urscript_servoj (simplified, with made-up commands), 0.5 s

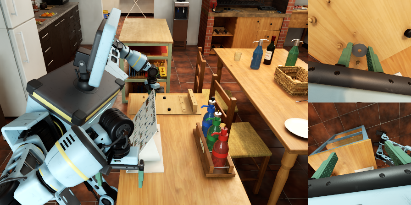R joints 133 58 -75 111 110 -114 -52, 421 -298 359, 0 -1 -100, -94 -34 0, 110. L joints 81 126 -96 101 107 -53 31, 121 693 74, 1 -1 -100, 89 -45 1, 33. Torso joints 414. Base. Camera 699 -749 941, -31 80 -50, 93 37 2
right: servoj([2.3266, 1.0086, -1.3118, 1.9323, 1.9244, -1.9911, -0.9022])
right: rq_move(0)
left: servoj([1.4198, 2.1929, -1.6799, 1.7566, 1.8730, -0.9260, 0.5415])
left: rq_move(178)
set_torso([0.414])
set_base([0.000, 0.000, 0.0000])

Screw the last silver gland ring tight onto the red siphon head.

right: servoj([2.3248, 1.0092, -1.3127, 1.9327, 1.9235, -1.9896, -0.9029])
left: servoj([1.3711, 1.9744, -1.3499, 1.4905, 1.8731, -1.2124, 0.7724])
left: rq_move(201)
